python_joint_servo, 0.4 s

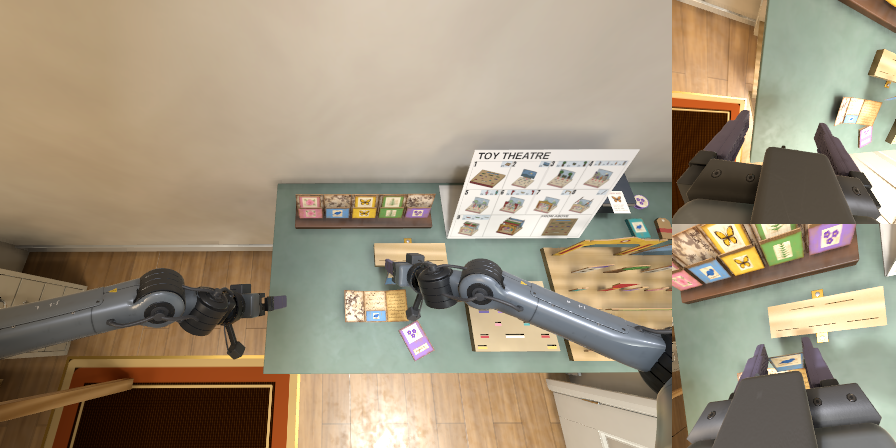R joints 33 53 -76 115 -31 -49 110, 399 -170 116, 43 17 -89, 5 -99 -16, 49. L joints 56 62 -103 126 -37 -33 133, 299 180 137, 17 -30 -94, 0 -95 31, 94. Torso joints 743. Base. Head 0 69. Camera 216 0 890, 36 0 -93, 0 -100 0
right.servo_j([0.582, 0.931, -1.331, 2.011, -0.540, -0.860, 1.928])
right.gripper.move(0.049)
left.servo_j([0.984, 1.086, -1.803, 2.204, -0.639, -0.577, 2.329])
left.gripper.move(0.094)
torso.move(0.743)
base.move(0.000, 0.000, 0.000)
head.move(-0.002, 1.200)

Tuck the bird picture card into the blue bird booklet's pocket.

right.servo_j([0.664, 0.673, -1.277, 1.820, -1.148, -0.812, 2.358])
right.gripper.move(0.047)
left.servo_j([0.986, 1.087, -1.802, 2.205, -0.641, -0.576, 2.330])
